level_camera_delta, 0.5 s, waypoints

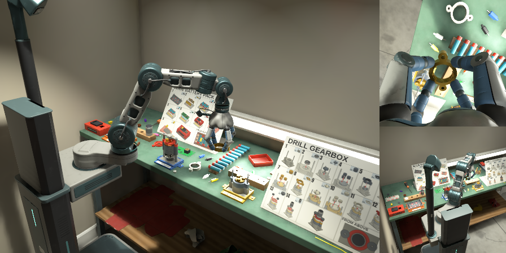R 139 620 1181, 0 100 0, 87 0 49, 51, tips 0 -34 157, 35 0 157, 0 35 157, -35 0 158. Base. Camera 791, 1 41 91, 100 -1 0

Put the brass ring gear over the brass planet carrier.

R579522393500546499485t500510497i485500494m498483493r516500495 B500500500
